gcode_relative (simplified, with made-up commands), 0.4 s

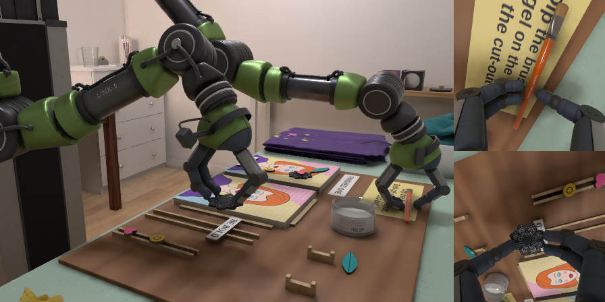R 513 -80 867, 0 0 -100, -98 18 0, 38, tips 0 -28 130, 12 27 130, -12 27 130. L 753 234 788, 0 0 -100, 95 30 0, 17, tips 0 17 129, 12 -16 131, -12 -16 131. Base. Camera 807 -587 1101, -48 84 -25, 87 50 0

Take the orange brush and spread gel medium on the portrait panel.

T1 G91 G1 X2.4 Y-0.1 Z2.6 A0.0 B0.0 C0.0 S23.5
T2 G91 G1 X0.0 Y0.0 Z0.0 A0.0 B0.0 C0.0 S3.8
T2 M100 (thumb) 0.0 -4.8 0.7
T2 M100 (index) 0.0 7.0 0.1
T2 M100 (middle) 0.0 6.9 0.1
